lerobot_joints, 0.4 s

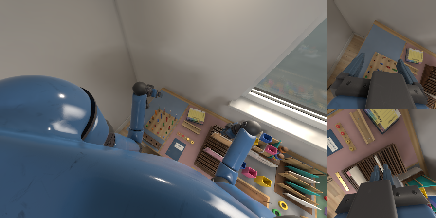R joints 9 6 109 12 -105 -70, 496 -235 976, 19 17 -97, 90 -43 11, 14. L joints 16 2 129 9 -97 -3, 510 300 1084, 57 0 -82, 13 -99 9, 94. Torso joints 785. Base. Camera 92 29 1695, 47 22 -86, 43 -90 0
{"right_j1.pos": 8.7, "right_j2.pos": 5.7, "right_j3.pos": 109.1, "right_j4.pos": 11.7, "right_j5.pos": -104.7, "right_j6.pos": -70.0, "right_grip.pos": 15, "left_j1.pos": 15.5, "left_j2.pos": 2.1, "left_j3.pos": 128.8, "left_j4.pos": 8.8, "left_j5.pos": -97.2, "left_j6.pos": -2.9, "left_grip.pos": 100, "t1.pos": 784.8, "forward.pos": 0.0, "left.pos": 0.0, "turn_left.pos": 0.0}

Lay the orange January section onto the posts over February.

{"right_j1.pos": 7.7, "right_j2.pos": 10.6, "right_j3.pos": 101.9, "right_j4.pos": 0.1, "right_j5.pos": -112.6, "right_j6.pos": -89.4, "right_grip.pos": 15, "left_j1.pos": 15.5, "left_j2.pos": 2.1, "left_j3.pos": 128.8, "left_j4.pos": 8.8, "left_j5.pos": -97.3, "left_j6.pos": -2.9, "left_grip.pos": 100, "t1.pos": 784.8, "forward.pos": 0.0, "left.pos": 0.0, "turn_left.pos": 0.0}
